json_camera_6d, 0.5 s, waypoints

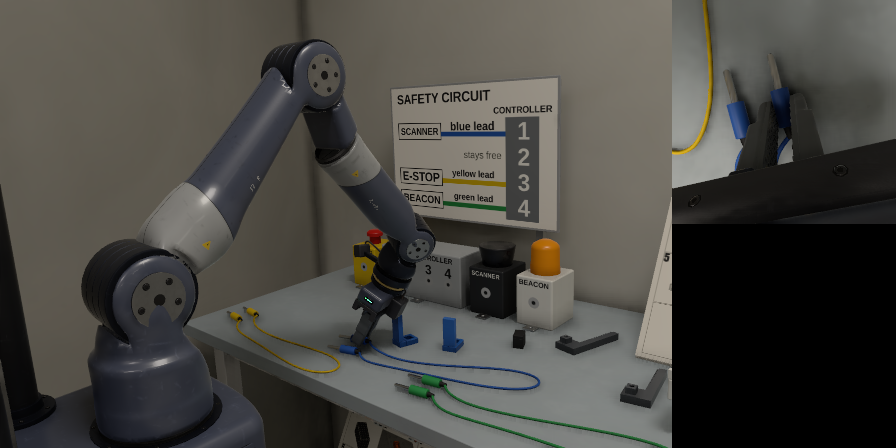R 48 208 1134, -35 83 43, 53 -20 82, 13. Base. Camera 462, -7 -98 -21
{"arm": {"position": [0.048, 0.208, 1.134], "rotation": [-0.771, -0.520, 0.368, 0.529, -0.201, 0.824], "gripper": 0.013}, "base": [0.000, 0.000, 0.000]}

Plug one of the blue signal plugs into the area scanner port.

{"arm": {"position": [0.074, 0.138, 1.126], "rotation": [-0.387, -0.614, 0.688, 0.912, -0.142, 0.386], "gripper": 0.000}, "base": [0.000, 0.000, 0.000]}
